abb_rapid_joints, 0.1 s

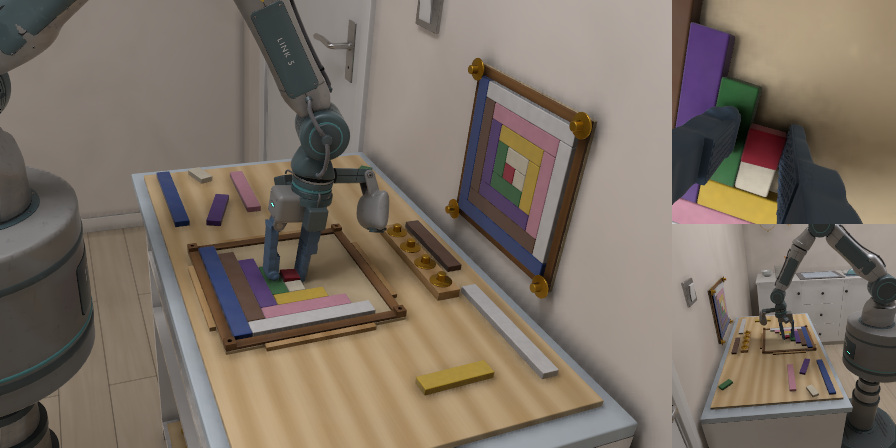R joints 14 42 111 -3 33 79, 494 -121 833, -12 0 -99, 99 0 -12, 34. Torso joints 200. Base. Camera 172 -997 1446, 35 80 -49, 93 -37 6
MoveAbsJ [13.9,42.3,111.3,-2.7,32.9,78.7], vmax, fine, tool0;
g_MoveTo 34.2;
Set_torso [200.3];
Set_base [0.0,0.0,0.0];

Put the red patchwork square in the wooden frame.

MoveAbsJ [13.7,42.3,110.8,-2.7,33.4,78.9], vmax, fine, tool0;
g_MoveTo 41.1;
Set_base [0.1,-0.1,0.0];
